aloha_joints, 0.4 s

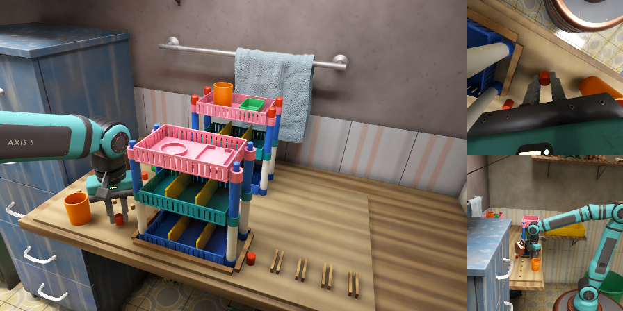R joints -5 -15 127 0 68 -49, 474 39 38, 0 0 -100, -81 58 0, 20. Camera 111 -514 563, 75 46 -48, 55 -84 5
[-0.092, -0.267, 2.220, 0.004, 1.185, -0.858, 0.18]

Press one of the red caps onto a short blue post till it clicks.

[-0.077, -0.312, 2.083, 0.004, 1.368, -1.104, 0.10]
